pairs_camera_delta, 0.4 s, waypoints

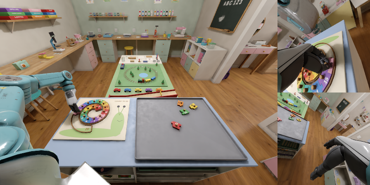R 521 225 11, 0 76 65, 49 -57 66, 96, tips 15 -12 123, 21 106 124, 4 106 125. L -414 116 622, 1 77 64, -58 -51 63, 3, tips 16 -37 124, 25 -54 126, 6 -55 125. Base. Head 29 41. Camera 530, 0 -76 -65

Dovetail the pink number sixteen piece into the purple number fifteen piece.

R: rotation rx=-0.1 ry=+0.0 rz=+0.0 | L: position x=+0 y=-1 z=-1 rotation rx=+0.1 ry=+0.0 rz=+0.0 grip=+4 thumb thumb_x=+0 thumb_y=+2 thumb_z=+0 index index_x=+0 index_y=-3 index_z=+0 middle middle_x=+0 middle_y=-2 middle_z=+0 | base forward=+0 left=-1 turn_left=+0.0 | head pan=-0.6 tilt=+0.0
